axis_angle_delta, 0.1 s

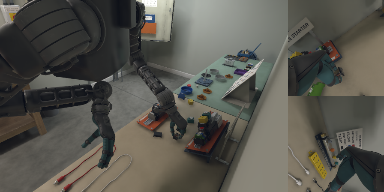R 34 -193 213, -34 -61 -72, 89 -45 -4, 96, tips 15 -12 123, 21 106 124, 4 106 125, -13 107 122. L 313 161 36, 0 1 -100, -90 44 0, 11, tips 17 -29 125, 15 -65 126, 6 -45 63, -10 -43 55. Base. Camera 284 -536 687, -19 84 -51, 97 24 2

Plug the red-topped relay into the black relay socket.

right thumb: 0.0 0.0 0.0; index: 0.0 0.0 0.0; ring: 0.0 0.0 0.0
left position: 0.0 0.0 -0.1; rotation: 0.76 -0.47 -0.45 0.6; gripper: 0.0; thumb: 0.1 -2.7 -1.0; index: 0.4 2.6 -1.0; middle: 0.0 0.0 0.0; ring: 0.0 0.0 0.0
base: 0.0 0.0 0.0
